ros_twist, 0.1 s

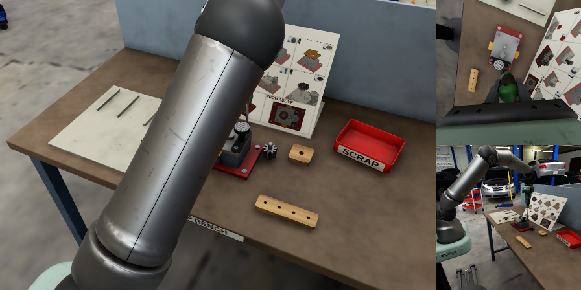R 636 31 253, 0 0 -100, 92 40 0, 33. Camera -47 -217 741, 64 31 -70, 43 -90 -1

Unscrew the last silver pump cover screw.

twist: {linear: {x: 0.004, y: 0.001, z: 0.001}, angular: {x: 0.00, y: 0.00, z: -2.14}}
gripper: {position: 0.000}
